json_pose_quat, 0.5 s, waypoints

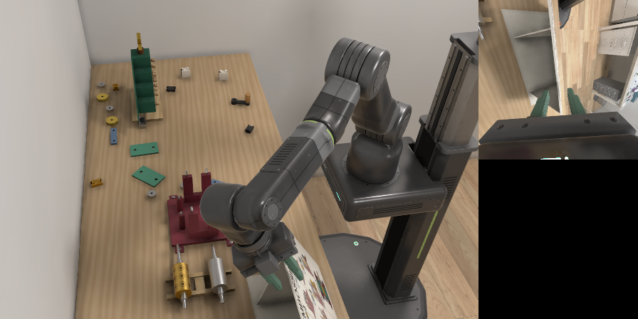R 447 460 274, -50 14 -86, -86 0 50, 36. Base. Camera 655 1004 1097, -14 -73 -67, -98 18 2
{"arm": {"position": [0.447, 0.460, 0.274], "rotation": [0.138, 0.667, -0.695, -0.230], "gripper": 0.036}, "base": [0.000, 0.000, 0.000]}

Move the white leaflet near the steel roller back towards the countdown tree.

{"arm": {"position": [0.416, 0.468, 0.222]}}
